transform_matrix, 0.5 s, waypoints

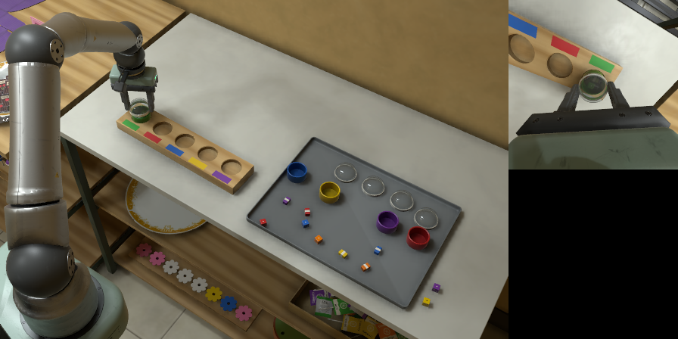R 574 249 66, 0 0 -100, -46 89 0, 54. Base. Camera -219 -618 1181, 54 34 -77, 54 -84 1
matrix: -0.886 -0.465 0.001 0.574 -0.465 0.886 -0.001 0.249 0.000 -0.001 -1.000 0.066; gripper: 0.054
base: 0.000 0.000 0.000

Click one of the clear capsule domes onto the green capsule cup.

matrix: -0.885 -0.466 0.000 0.575 -0.466 0.885 0.000 0.249 0.000 0.000 -1.000 0.048; gripper: 0.047
base: 0.000 0.001 0.000
